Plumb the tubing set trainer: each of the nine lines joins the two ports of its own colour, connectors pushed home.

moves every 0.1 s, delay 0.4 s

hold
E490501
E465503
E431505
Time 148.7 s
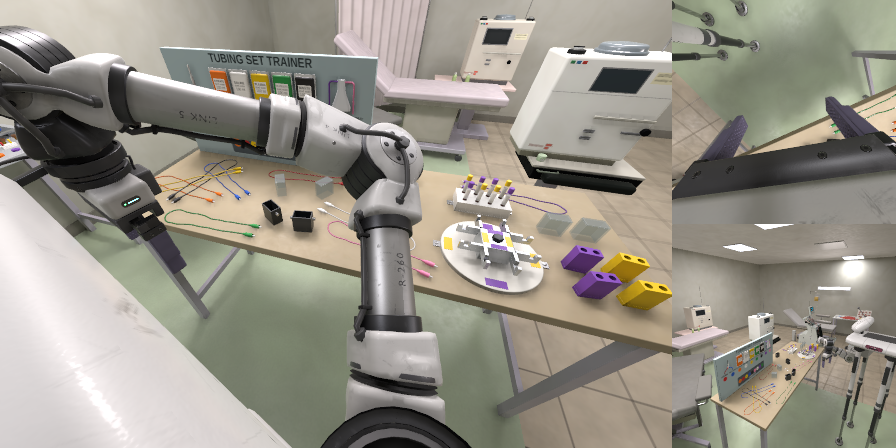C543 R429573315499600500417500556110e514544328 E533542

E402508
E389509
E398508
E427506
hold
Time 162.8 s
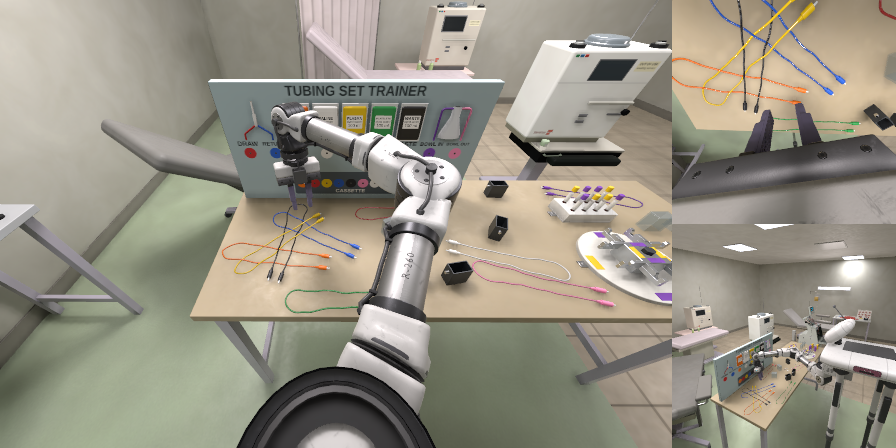C545 R475617384506598480595501531032e532562329 E500545

hold
hold
hold
hold
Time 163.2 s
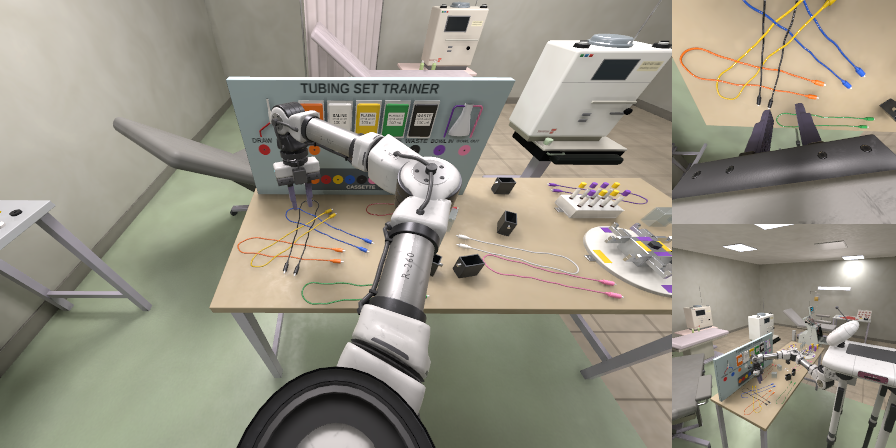C545 R475617384506598480595501531032e534562330 E500545

hold
R501501500500501499500
R504505499501507496500
R507510498502513493500
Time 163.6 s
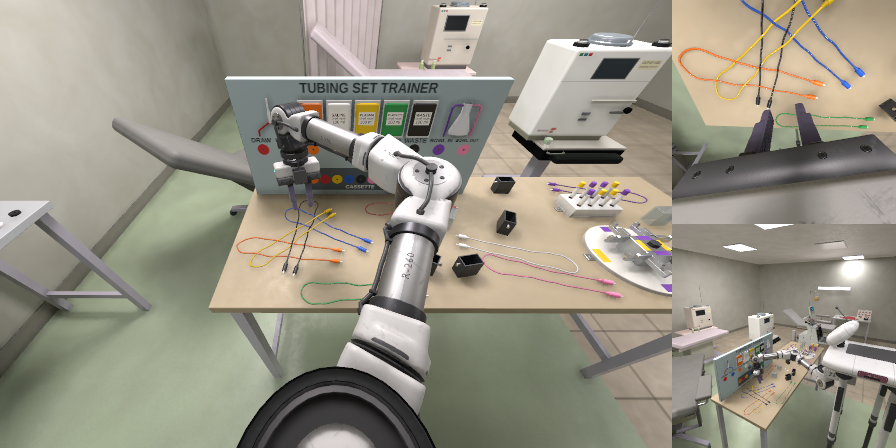C545 R475618384506598480595501531032e534562330 E500545

R510512498504521489500
R511512498505526486500
R510511498506529484500
R509511498507529484500
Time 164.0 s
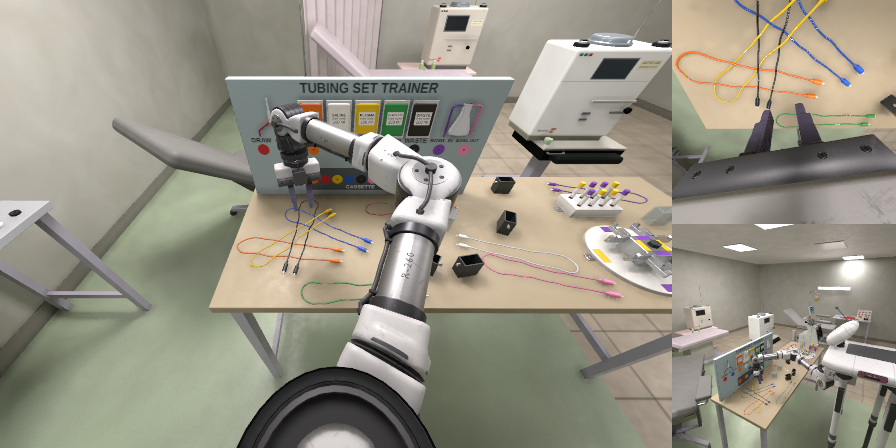C545 R476619383508598480597497526032e534562330 E500545

R509511498509529485500
R510511498510529485500
R510511498511528485500
R509510498511528485500
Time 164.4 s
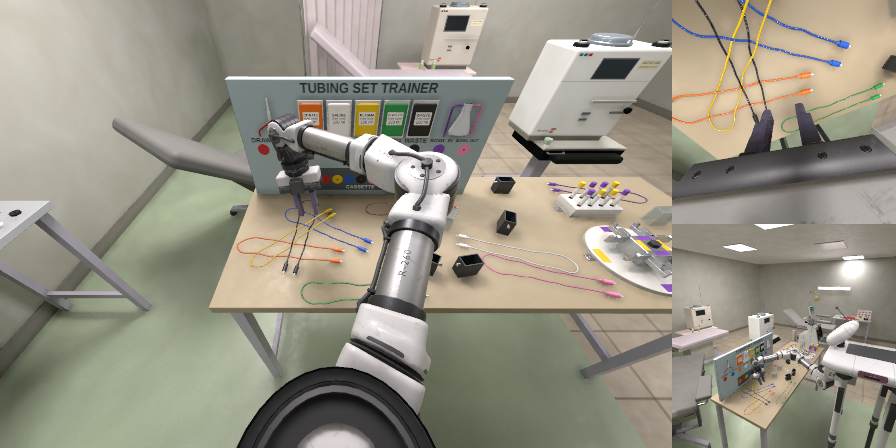C545 R480624382522596482596475484032e532559330 E500545

R509511499513528485500
R509511499514528485500
R509511498515527485500
R509510498516526486500
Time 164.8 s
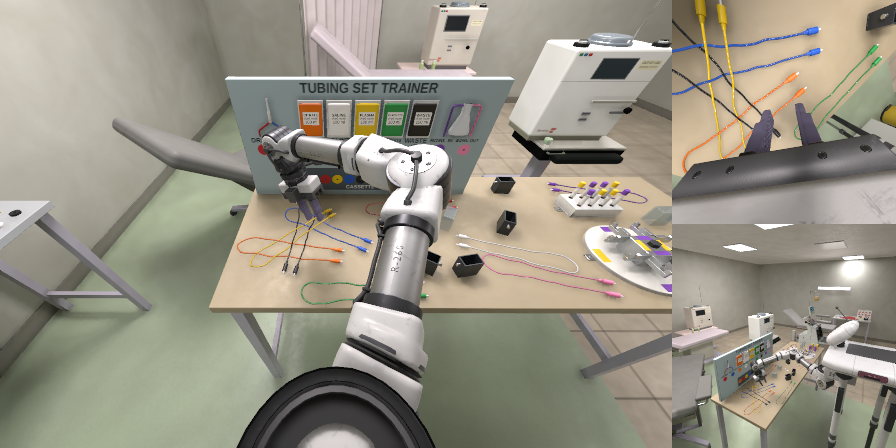C545 R484628382534593485578463450032e530557330 E500545

R509510498517526486500
R508511499518526486500
R507511499519525486500
R506512499519524487500e489507505
